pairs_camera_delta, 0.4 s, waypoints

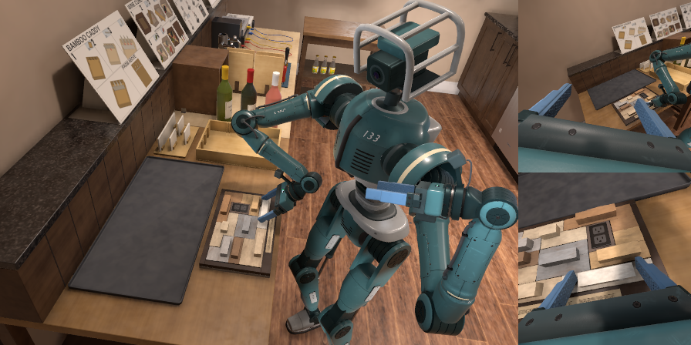R 17 128 1364, -75 46 47, 12 -61 78, 102. L 243 35 777, -88 -13 45, 46 -9 88, 110. Base. Camera 982, 8 -79 -61

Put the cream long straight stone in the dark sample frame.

R: position x=+0 y=-35 z=-26 rotation rx=+0.0 ry=+0.0 rz=+0.1 grip=+7
